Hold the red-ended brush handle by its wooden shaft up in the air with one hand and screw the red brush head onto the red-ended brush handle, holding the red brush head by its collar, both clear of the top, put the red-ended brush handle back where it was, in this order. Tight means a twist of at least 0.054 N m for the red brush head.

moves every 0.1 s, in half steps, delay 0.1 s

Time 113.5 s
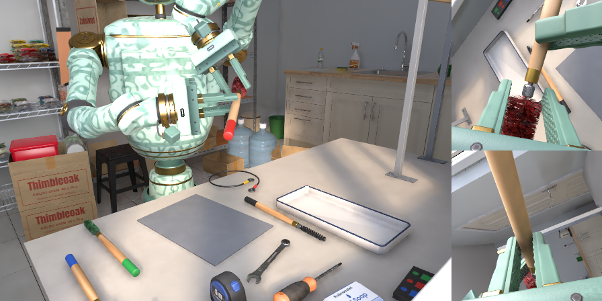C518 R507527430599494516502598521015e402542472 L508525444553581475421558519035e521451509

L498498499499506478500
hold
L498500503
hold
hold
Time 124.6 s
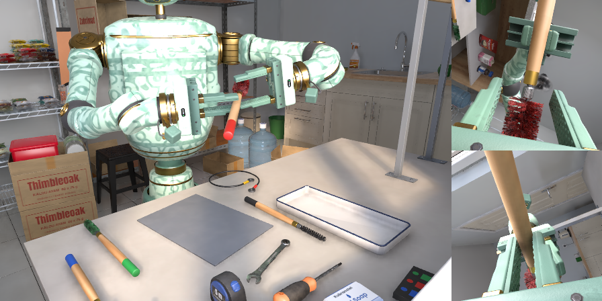C518 R507527430599495516502598521015e402543472 L507523444404511476494402479054e573512528

L498494499512478601500e472616527
L501496498512476601500
L503496499512476601500
L504498500512478601500e425618520
L504496500513478602500
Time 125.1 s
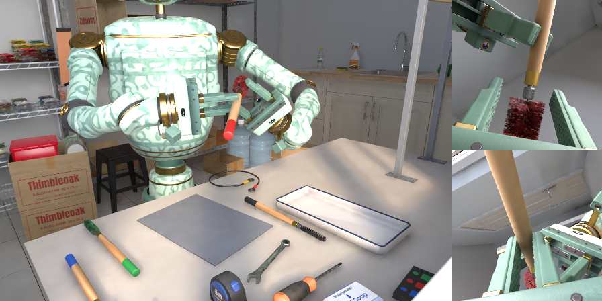C518 R507527430599494516502598521015e402542472 L507522443444431454582447478054e560549536

L504498500513476602500
L506500501513476602500e370598510
L506502501513478602500
L504502500513478602500
L503504502512478596492
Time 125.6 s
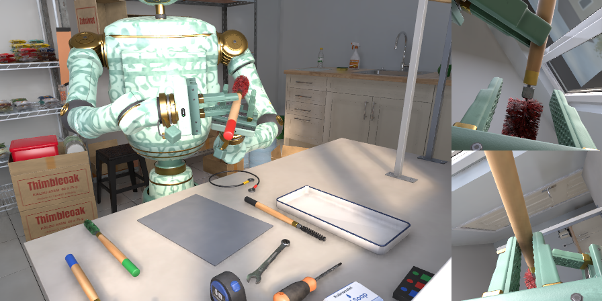C518 R507527430599494516502598521015e402543472 L509522443520421442596528494054e534569538

L501504503511482579500e358514487
L501504503509488559500
L502504501505494534500
hold
L499498502
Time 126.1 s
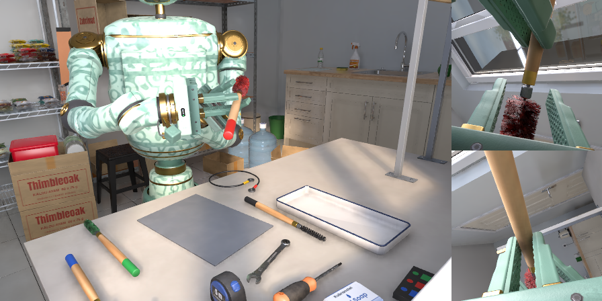C518 R507527430599494516502598521015e403542472 L510523443568454443561579509046e502574536

hold
hold
L499498502
hold
L499496502
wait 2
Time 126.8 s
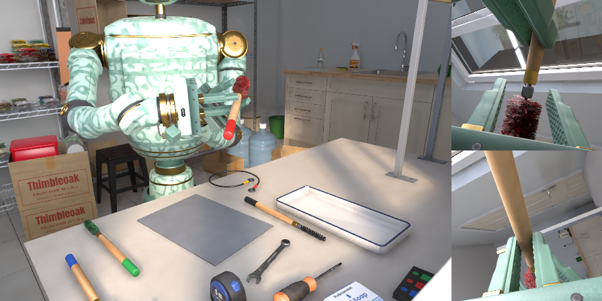C518 R507527430599494516502598521015e402542472 L510523444568455443560579510046e502574536

hold
L500500500500500500497
hold
L500500500500500500497
hold
L500498500500500500497
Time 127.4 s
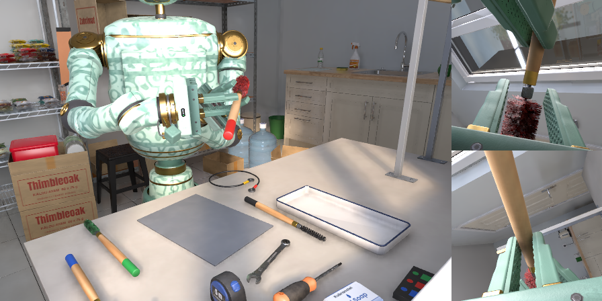C518 R507527430599494516502598521015e402542472 L510523443568455443560579510040e502574536

hold
L499498502500500500497
hold
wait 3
L499498502497502486500
L499498502494506468500
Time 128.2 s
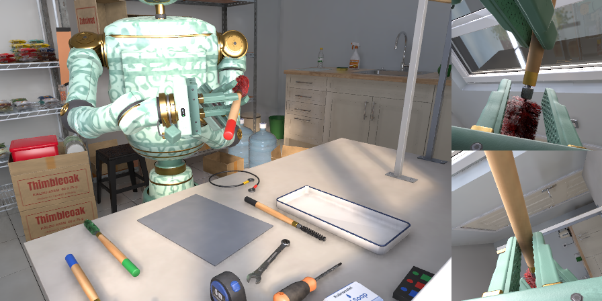C518 R507527430599494516502598521015e402542472 L510523443569455443560579510036e501574536

L500496500493512449500
L499496502492514437500
L497496501490514431500
L497496501491514429500e621464501
L497498501491514429500
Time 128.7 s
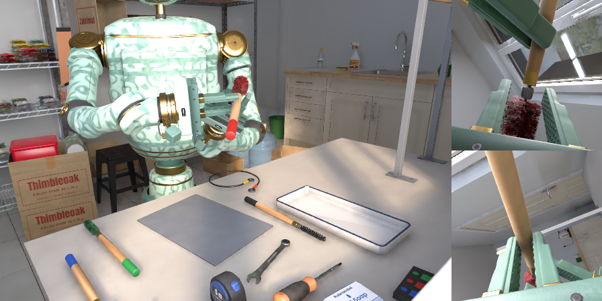C518 R507527430599495515502598521015e402542472 L509522443533426442591542497036e526572538

L497498501490514431500
L496498502490516431500
L496498502491516429500
L497498501491514429500
L497500501490514431500
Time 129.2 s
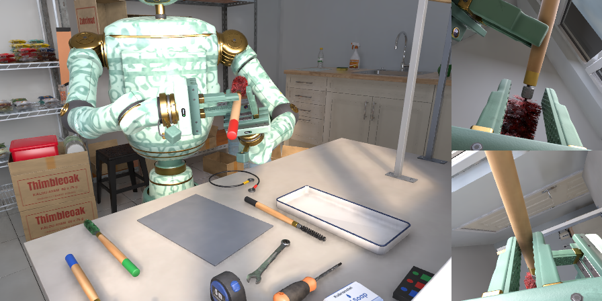C518 R507527430599494515502598521015e402543472 L508522443471420448596477482036e553556537

L496500502490514431500e559414484
L496500502491514429500
L497500501491514429500
L499502502491514429500
L499502502491516429500
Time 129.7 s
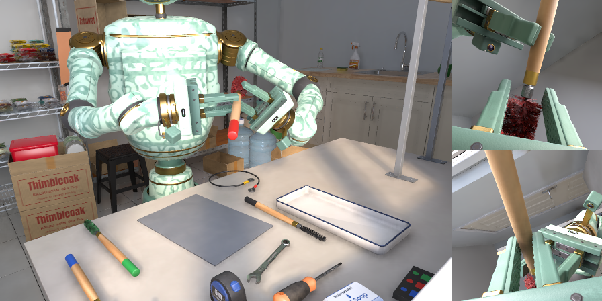C518 R507527430599494515503598521015e402543472 L507523443421453461558422476036e568534534

L500502500491516429500
L500502500490514428500
L500502500490514428500
L499500502491516429500
L500500500491516429500e490412473
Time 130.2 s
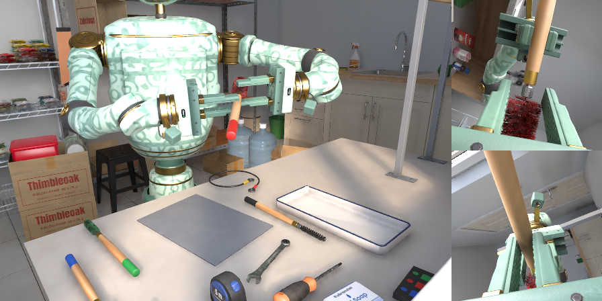C518 R507527430599494515503598521015e403543472 L507524444404511475495402479036e573512528

L500500500491516429500
L500500500491514429500
L498500499492514428500
L498500499492516428500
L498500499491516429500
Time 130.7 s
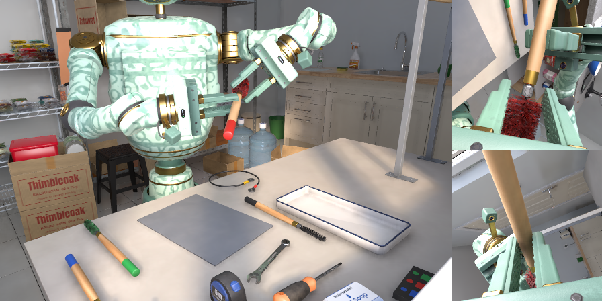C518 R507527430599494515503598521015e402543472 L507524444428567484433426491036e568490522

L498500499491516429500
L500498500492516428500e436416475
L500498500492516428500
L498498499492516428500
L498496499491516429500
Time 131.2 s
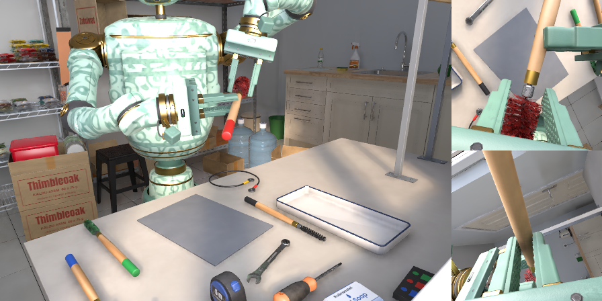C518 R507527430599494516502598521015e402543472 L507525444482597485402483506036e553468515

L497498501491518429500
L497498501492518428500
L497498501492516428500
L497498501492516432500
L497496501494514445500
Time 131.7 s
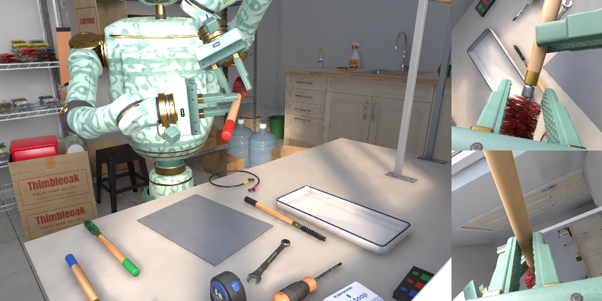C518 R507527430599494516502598521015e402543472 L508525443543587476414548519035e528454509

L497498501496510460519
L497498501499504478500
L496500502501502491500
hold
hold
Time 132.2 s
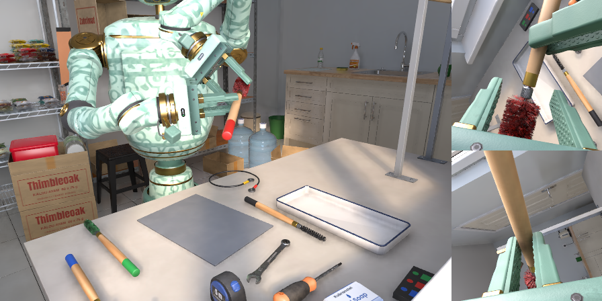C518 R507527430599494516502598521015e402543472 L508525443566568469435573522054e513452507

hold
hold
hold
L499502502
hold
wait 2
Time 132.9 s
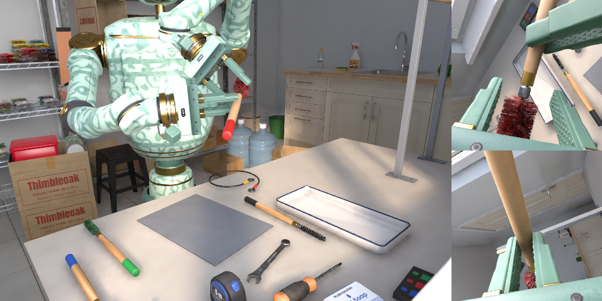C518 R507527430599494516502598521015e402543472 L508526443566568469435573523054e513452507

L502498501502500520500
L504500500505498545500
L506500501509490571500
L502500501512482589500
L497500501514480597500
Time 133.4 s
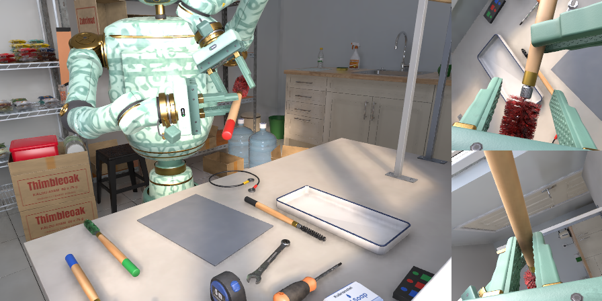C518 R507527430599495516502598521015e402543472 L508525444536590476412542522054e529454510

L497500501513478599500
L497500501513478599500
L497498501515478600500
L497498501515478600500e579600531
L497498501513478599500
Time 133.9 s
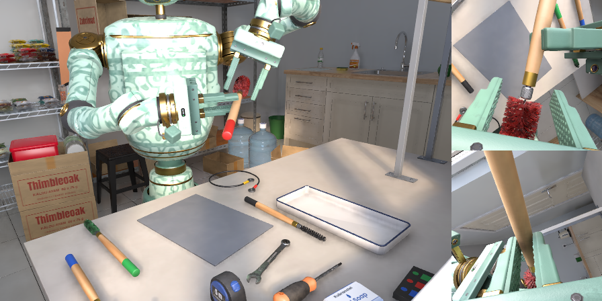C518 R507527430599495516502598521015e402543472 L507525443453588487412453502054e559476516

L496496502512478601500
L499496502512478601500
L500496500512478601500
L498494499515478600500
L498494499515478600500
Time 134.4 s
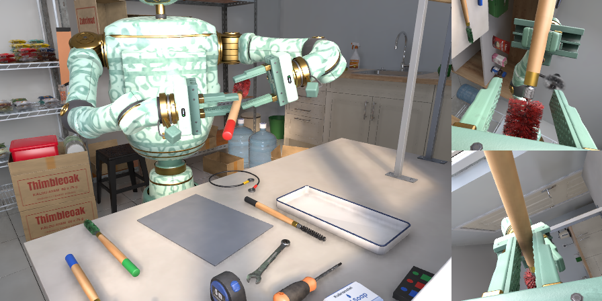C518 R507527430599495516502598521015e402542472 L507524443404519479485403481054e572505525

L500494500513476602500e490612532
L502494501513476602500
L503496499515478600500
L503496499515478600500
L504496500515476600500
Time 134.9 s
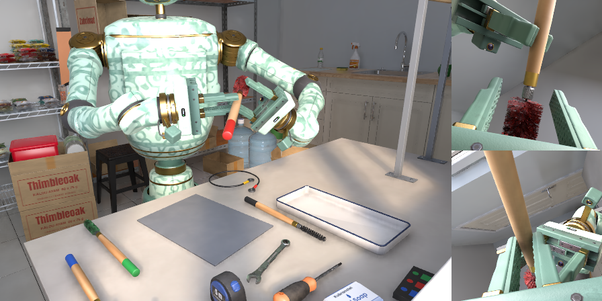C518 R507527430599495516502598521015e402542472 L508522443430442459570433475054e568535533

L504498500515476600500
L504498500515476600500e396606514
L506500501515476600500
L506502501513478602500
L506502501513478602500e346564496
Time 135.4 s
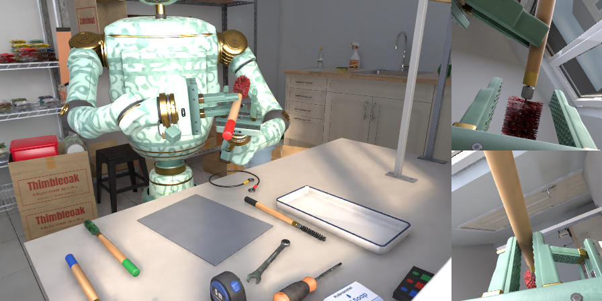C518 R507527430599494516502598521015e402542472 L509522443510419442598519490054e543564537

L503504502515478595491
L502506501514482578500
L501504503509488559500
L501502503505494534500
hold
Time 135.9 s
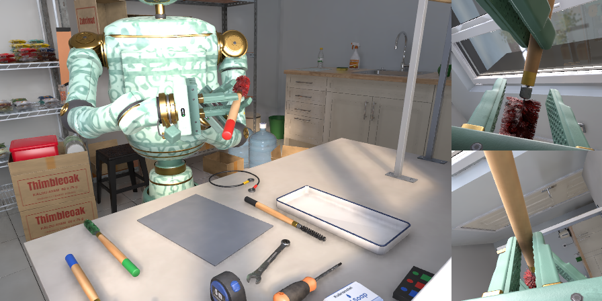C518 R507527430599494516502598521015e403542472 L511523443566453442562578508045e507574536

hold
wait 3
L500498500
L500496500
hold
hold
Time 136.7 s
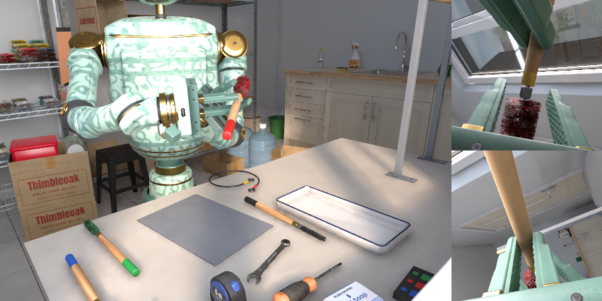C518 R507527430599494516502598521015e402542472 L511523443568455442560579509045e505573535

hold
L500500500500500500497
hold
L499498502
L499498502500498500497
hold
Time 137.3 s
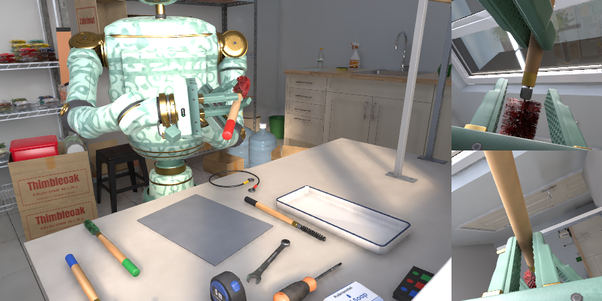C518 R507527430599494516502598521015e402542472 L511523443568455442560579509042e505573535

L500498500500500500497
hold
L499498502498500499497
hold
hold
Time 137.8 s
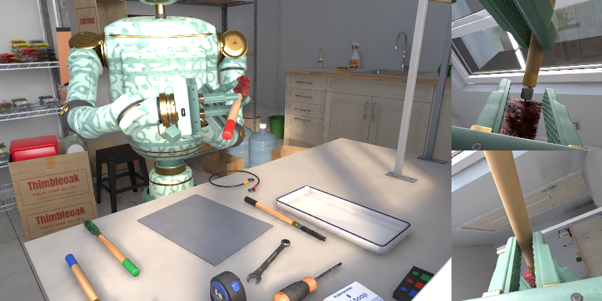C518 R507527430599494516502598521015e402542472 L511523443568455442561579509036e504573535

hold
L499498502498504487500
L499498502495508469500
L499496502492510451500
L499496502491514438500e614484508
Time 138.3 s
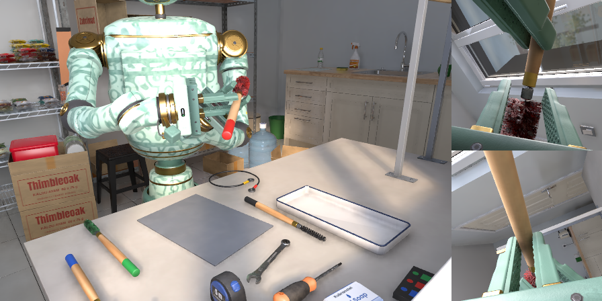C518 R507527430599495516502598521015e402542472 L510523443557443441573569505036e510574536

L497496501490516431500
L497496501490514428500
L497498501488514430500
L497498501490514431500
L497498501490514431500
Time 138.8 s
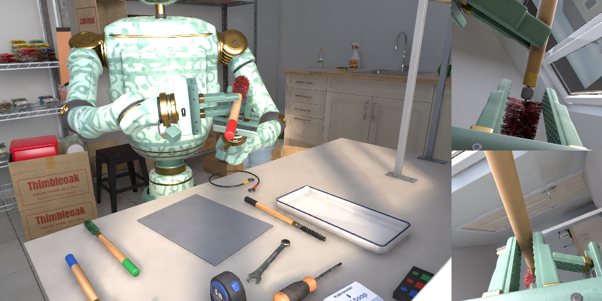C518 R507527430599495515502598521015e402542472 L509522443502417444599510488036e540565537

L496498502490514431500
L496498502490514431500e575422487
L496500502490514428500
L497500501490514428500
L497500501490514431500
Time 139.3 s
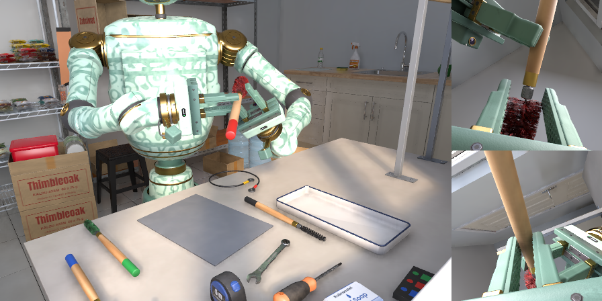C518 R508527430599494515502598521015e403543472 L508522443442432454581446477036e562546535

L497500501490514431500
L497502501491514429500
L499502502490514428500
L499502502488514430500
L499500502490514431500
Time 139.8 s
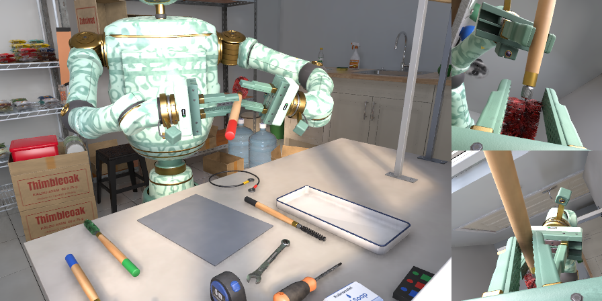C518 R507527430599494515503598521015e403543472 L507523443406486470521405477036e572520530

L500500500491514429500e505412477
L500502500491516429500
L500500500491516429500
L500500500490514428500
L500500500490514428500
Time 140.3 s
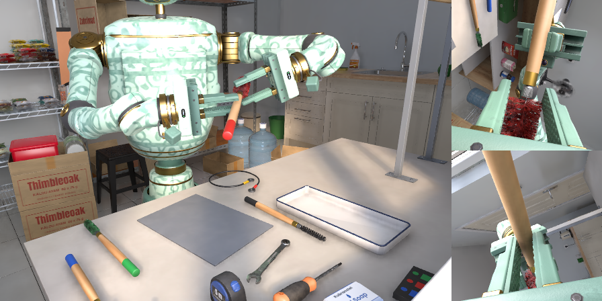C518 R507527430599494515503598521015e402543472 L507524443411541481462409485036e572502525

L499500502492516428500
L498500499492516428500e461412472
L498498499491516429500
L498498499491516429500
L498498499491516429500
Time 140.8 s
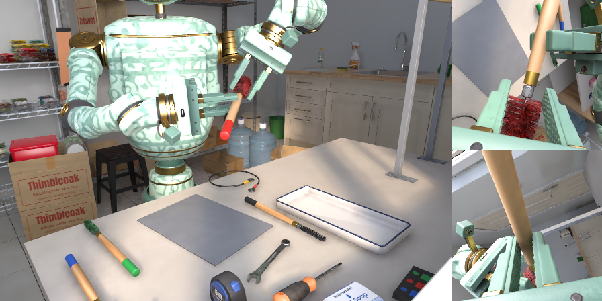C518 R507527430599494516503598521015e403542472 L508524443452587486412452499036e563480519

L498498499492516428500
L498498499492516428500
L497496501491516429500
L497496501491516429500e404438482
L497498501491516429500
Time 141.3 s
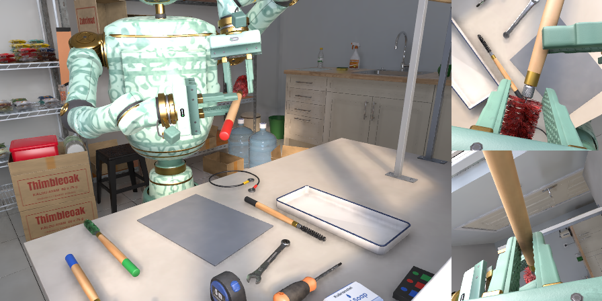C518 R507527430599494516503598521015e402542472 L508525443514597481402516514036e544461512

L497498501491516429500
L497496501493516430500
L497496501495514443500
L496496500496510460518
L497498501499506478500e467502492
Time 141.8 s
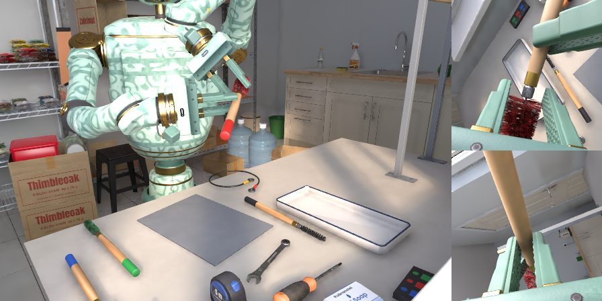C518 R507527430599494516502598521015e402542472 L508525443562572470430569521036e518451508

L496500502
hold
hold
hold
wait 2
L499502502
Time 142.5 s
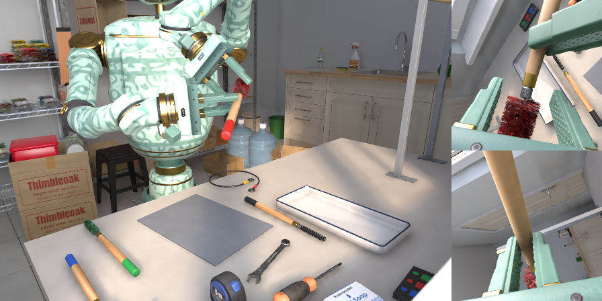C518 R507527430599494516502598521015e402542472 L508525443566569469435573523054e514452507

hold
hold
hold
L501498503502500520500
L503500502505500545500
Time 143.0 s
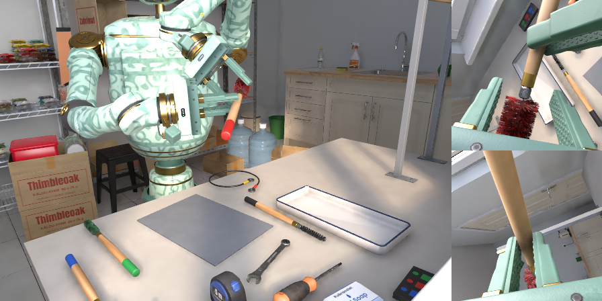C518 R507527430599494516502598521015e402542472 L508525443565570469434571523054e514452507

L505502503509492571500
L501502503514482590500
L497500501516480598500
L497498501516478601500
L499498502515478603500
